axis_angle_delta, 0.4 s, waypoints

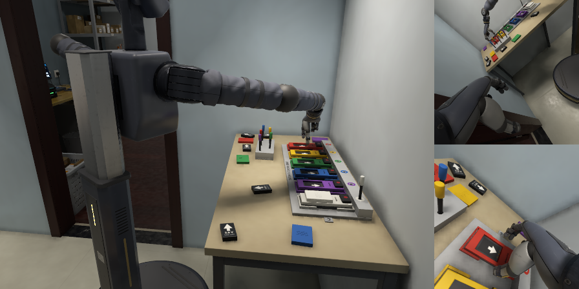R 737 -286 885, 2 -3 -100, 82 57 0, 71, tips 15 1 125, 24 87 126, 6 87 126, -10 42 58, -22 41 52. L 351 420 983, 0 1 -100, -50 86 0, 79, tips 15 0 125, 23 -94 126, 6 -94 126, -10 -40 66, -21 -39 60. Base. Camera -523 -903 1346, 68 65 -34, 68 -73 -1

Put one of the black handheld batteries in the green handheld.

right position: -2.3 0.9 8.4; rotation: 0.64 0.77 0.01 0.7; gripper: 8.0; thumb: 0.0 -0.3 0.0; index: 0.0 0.6 0.0; middle: 0.0 0.7 0.0; ring: 0.0 -0.1 0.7; little: 0.0 -0.1 0.6
left position: 0.0 0.0 0.0; gripper: 7.9; index: 0.0 0.0 0.0; middle: 0.0 0.0 0.0; ring: 0.0 0.0 0.0; little: 0.0 0.0 -0.1
base: 0.0 0.0 0.0
